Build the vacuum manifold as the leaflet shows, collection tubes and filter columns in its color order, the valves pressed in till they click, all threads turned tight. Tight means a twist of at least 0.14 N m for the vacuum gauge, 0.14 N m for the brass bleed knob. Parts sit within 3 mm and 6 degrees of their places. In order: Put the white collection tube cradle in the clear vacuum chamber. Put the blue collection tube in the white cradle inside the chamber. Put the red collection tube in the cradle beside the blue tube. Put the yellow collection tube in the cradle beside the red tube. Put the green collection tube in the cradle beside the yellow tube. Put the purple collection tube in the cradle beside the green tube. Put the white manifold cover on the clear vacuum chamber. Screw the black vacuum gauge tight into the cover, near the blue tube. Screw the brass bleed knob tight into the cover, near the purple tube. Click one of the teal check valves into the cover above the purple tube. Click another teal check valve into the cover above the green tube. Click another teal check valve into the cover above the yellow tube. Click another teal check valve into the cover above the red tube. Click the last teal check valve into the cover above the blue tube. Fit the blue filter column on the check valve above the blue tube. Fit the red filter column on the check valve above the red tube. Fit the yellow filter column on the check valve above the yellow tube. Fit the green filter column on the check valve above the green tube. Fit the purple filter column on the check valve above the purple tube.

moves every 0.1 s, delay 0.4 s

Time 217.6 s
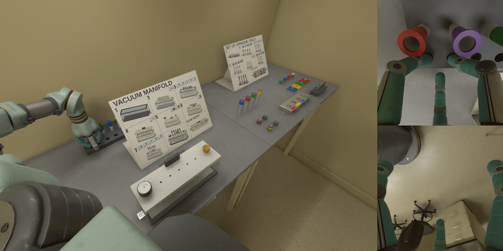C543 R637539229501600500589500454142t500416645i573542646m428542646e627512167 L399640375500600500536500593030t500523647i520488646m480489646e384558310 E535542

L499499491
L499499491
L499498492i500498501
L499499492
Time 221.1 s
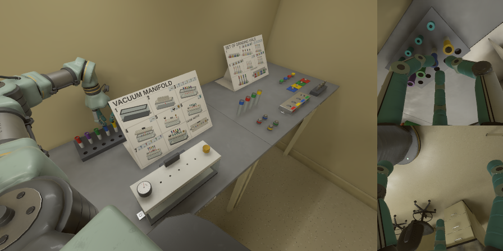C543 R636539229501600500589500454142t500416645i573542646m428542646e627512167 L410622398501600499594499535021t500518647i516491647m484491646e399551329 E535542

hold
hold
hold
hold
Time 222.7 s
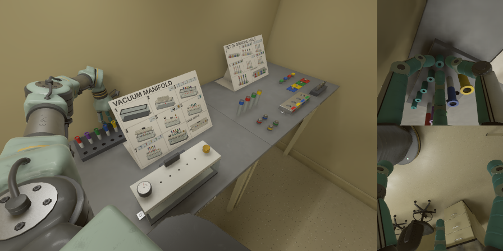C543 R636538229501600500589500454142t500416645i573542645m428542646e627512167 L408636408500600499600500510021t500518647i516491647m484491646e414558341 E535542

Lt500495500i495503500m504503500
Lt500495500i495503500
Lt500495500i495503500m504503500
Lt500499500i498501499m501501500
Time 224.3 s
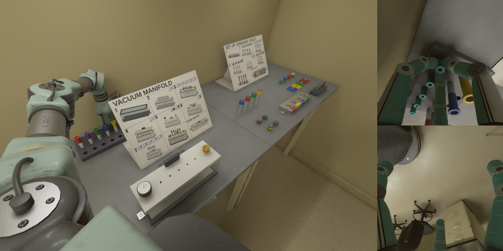C543 R636539229501600500589500454142t500416645i573542646m428542646e627512167 L408638408500600500600500510009t500512646i511494646m488494646e415560341 E535542

L491438475
L488442468
L486447462
L485453455i488508493
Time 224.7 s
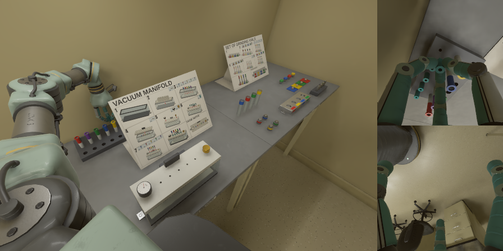C543 R636538229501600500589500454142t500416645i573542646m428542646e627512166 L407624407500600500600500510009t500512646i511494646m488494646e408553337 E535542

L485457451
L490461447
L498465445
L514473447
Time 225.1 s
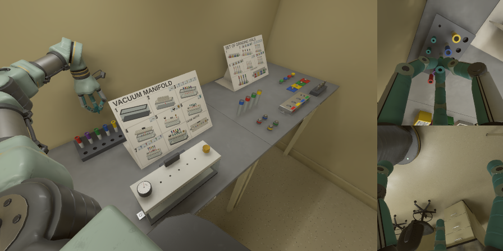C543 R636539229501600500589500454142t500416645i573542646m428542646e627512167 L403602395500600501600500510009t500512646i511494646m488494646e393549323 E535542

Re500500500 L531481451e486499476
L547491460e492495487
L556499468e497491498
L562505475e504493508
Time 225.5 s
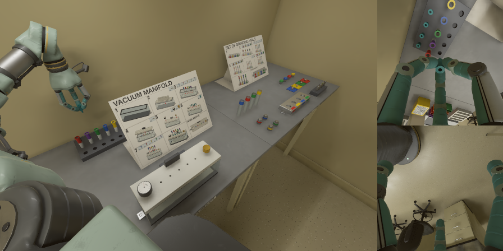C543 R637538229501600500589500454142t500416645i573542646m428542646e627512167 L400590380500600501599500510009t500512646i511494646m488494646e386552313 E535542

L564509479
L564510482
L564511483
L564510484
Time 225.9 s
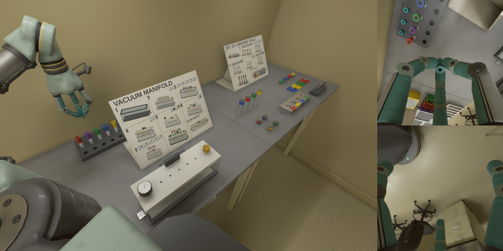C543 R637539229501600500589500454142t500416645i573542646m428542646e627512167 L413586365499600501599501510009t500512646i511494646m488494646e382551307 E535542

L563511483
L563510483
L563510483
L563510484
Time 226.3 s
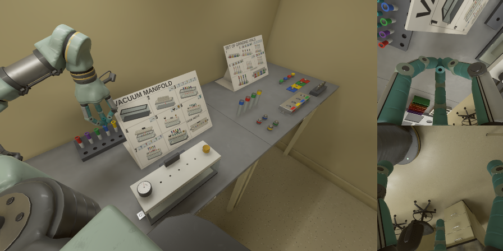C543 R637539229501600500589500454142t500416645i573542646m428542646e627512167 L435589358499600501599501510009t500512646i511494646m488494646e385550313 E535542

L563511484
L563511484e549496540
L563510483e554497539
L562510483e557498536
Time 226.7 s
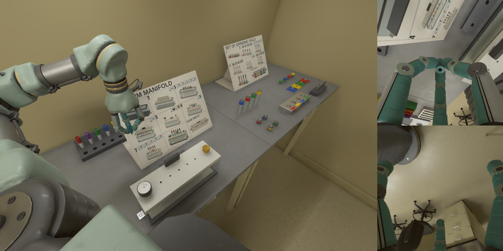C543 R637539229501600500589500454142t500416645i573542646m428542646e627512167 L458593353499600501600501510009t500512646i511494646m488494646e395548325 E535542

L562510483
L561512484
L558514485
L545518488
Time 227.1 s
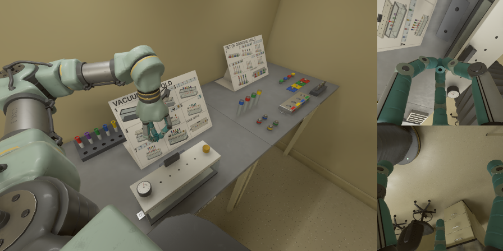C543 R636539229501600500589500454142t500416645i573542646m428542646e627512167 L480598347499600500600501510009t500512646i511494646m488494646e411546339 E535542

L530520492i489508493m514506492
L513515496
L504507498
L499501499
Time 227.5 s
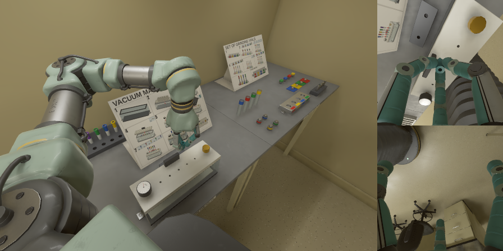C543 R636539229500600500589500454142t500416645i573542646m428542646e626512167 L502602341499600500600501510009t500512646i511494646m488494646e433547350 E535542

hold
hold
hold
Lm512507493
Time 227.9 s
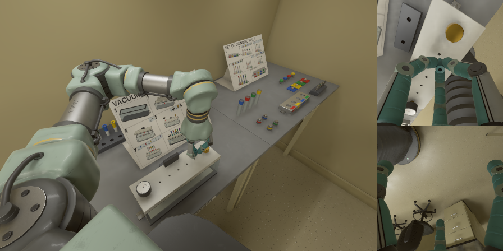C543 R636539229500600500589500454142t500416645i573542646m428542646e626512167 L510608339499600500599501510009t500512646i511494646m489493646e441551352 E535542

hold
hold
hold
hold
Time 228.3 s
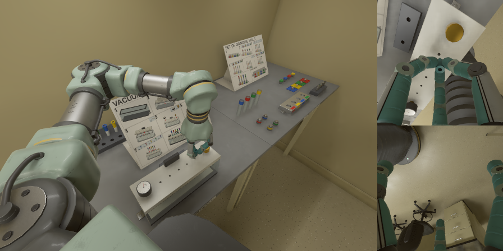C543 R636539229500600500589500454142t500416645i573542646m428542646e626512167 L510608339500600500600500510009t500512646i512494646m489493646e441551353 E535542

L497499500
hold
hold
L499499500
hold
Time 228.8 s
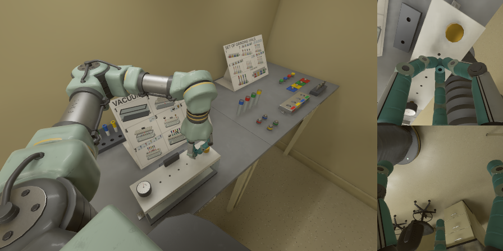C543 R636539229500600500589500454142t500416645i573542646m428542646e626512167 L510608339500600500600500510009t500512646i511494646m489493646e441551352 E535542

hold
L499503500501500499500
L499507500501500498500
L499510500501500498500
L499509499
L499507499
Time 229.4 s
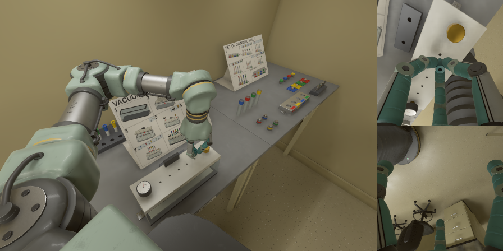C543 R636539229500600500589500454142t500416645i573542645m428542646e626512167 L510608340500600500600500510009t500512646i511494646m489493646e441551352 E535542

L499506499t500489494i488506493m512507493
hold
hold
hold
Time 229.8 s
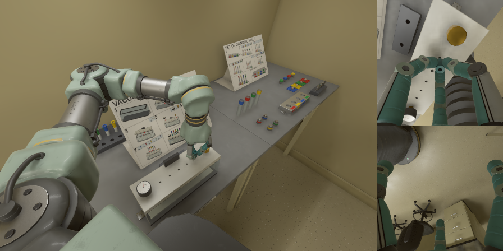C543 R636539229500600500589500454142t500416645i573542645m428542646e626512167 L510611340502600501599498510009t500512646i511494646m489493646e440553352 E535542

L498503500t500488494i485509492m515509491
L498505500t500482489i477514484m522514484
L498507500t500481488i476515483m524514482
L499508499t500480488
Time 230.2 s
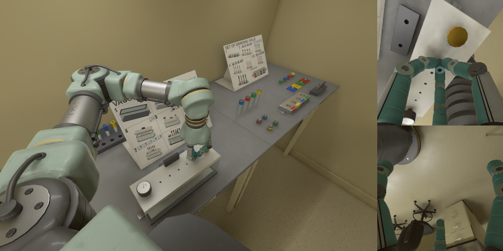C543 R636539229500600500589500454142t500416645i573542646m428542646e626512167 L510612340502600501599498510009t500512646i511494646m489493646e440554352 E535542

L499507499
L499508499
L498510499
L498511499
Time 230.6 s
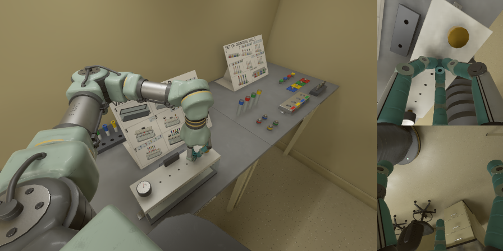C543 R636539229500600500589500454142t500416645i573542646m428542646e626512167 L510614340502600501599498510008t500511645i511494646m489494645e440554352 E535542

hold
hold
L498503499
L498499499
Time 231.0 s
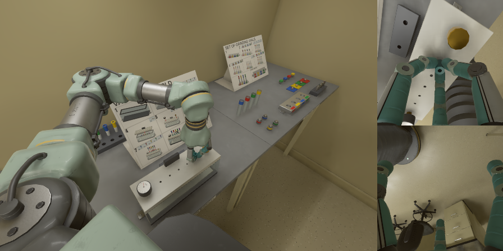C543 R636539229500600500589500454142t500416645i573542646m428542646e626512167 L510615340502600502599498510008t500511645i511494646m490494645e440555352 E535542

L498498500
L499497499
L499497499
hold
hold
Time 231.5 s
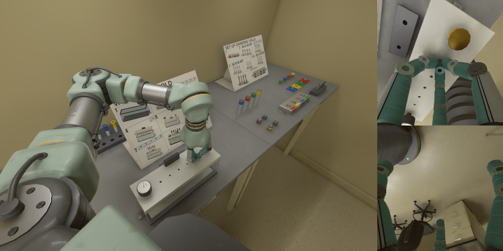C543 R636539229500600500589500454142t500416645i573542646m428542646e627512167 L510615340502600502599498510008t500511645i511494646m490494645e440555352 E535542

hold
hold
Lt500490495i487507492m512508493
Lt500501500i499500500m501500500
Lt500502500i501499500m499499500
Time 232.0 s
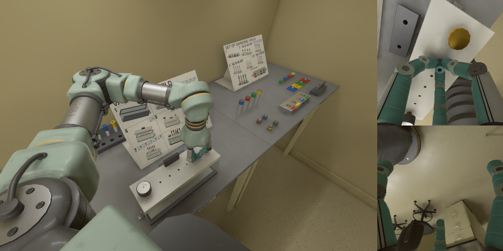C543 R636538229500600500589500454142t500416645i573542646m428542646e626512167 L510615340502600501599498510008t500511645i511494646m490494645e440555352 E535542

Lt500502500i502499500m498499500
Lt500502499i502499499m498499499
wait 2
Lt500501500i502499500
Lt500502501m499499501
Lt500502501m498499501
Lt500502501
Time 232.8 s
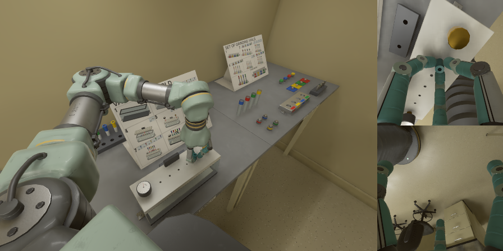C543 R636539229500600500589500454142t500416645i573542646m428542646e626512167 L510615340502600501599498510015t500515645i514492646m487492645e440555352 E535542

hold
Lm499500501
hold
L498492500t500501500
L498479500
L492464499
L481455497
L465459494
L449473492500499500500
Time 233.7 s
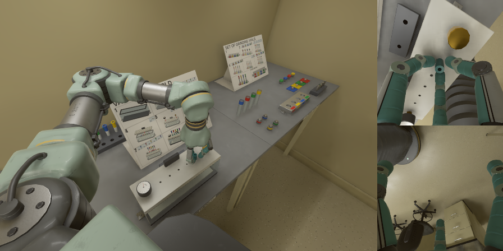C543 R636539229500600500589500454142t500416645i573542646m428542646e626512167 L510614340502600501599498510020t500518646i516491646m484491647e440554352 E535542

L439488491
L434498492
L434501492
L435502491
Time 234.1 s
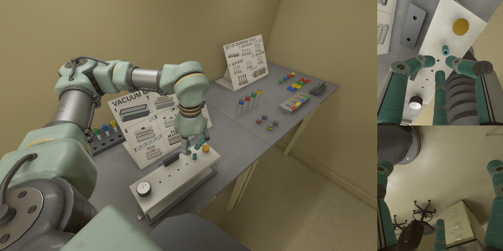C543 R636539229500600500589500454142t500416645i573542646m428542646e626512167 L504601339502600502599498510021t500519646i516491646m484491647e434547350 E535542

L435501492
L435502494
L435501498500499501500
L435502503
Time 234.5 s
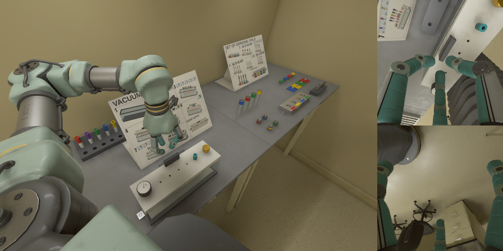C543 R636538229500600500589500454142t500416645i573542646m428542646e627512167 L483598337502600502599498511021t500519646i516491646m484491647e412547340 E535542

L436502511
L438502519e471503450
L441502527e482500464
L445501534499499502500e491499480
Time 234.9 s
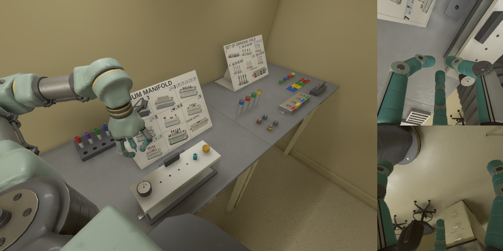C543 R636538229500600500589500454142t500416645i573542646m428542646e627512167 L460599335502600502599498511021t500519646i516491646m484491647e390549320 E535542

L450501540e499496495
L456502546e503496506
L461502551500500501500e507496515
L466502554e512497525
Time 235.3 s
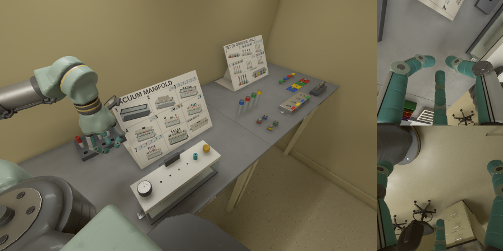C543 R637538229500600500589500454142t500416645i573542646m428542646e627512167 L438600341502600501599498512021t500519646i516491646m484491647e379550301 E535542

L470501557e516498531
L473501558e520500536
L474501559
L475501559501499501500
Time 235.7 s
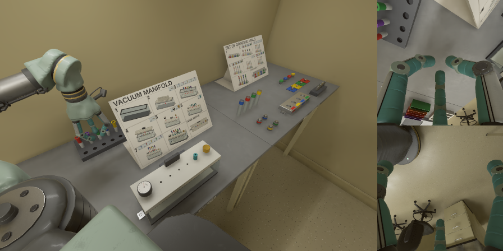C543 R637539229500600500589500454142t500416645i573542646m428542646e627512167 L421601357501600499599499513021t500519646i516491646m484491647e379549301 E535542

L476504558
L477509556
L481521547
L487537534
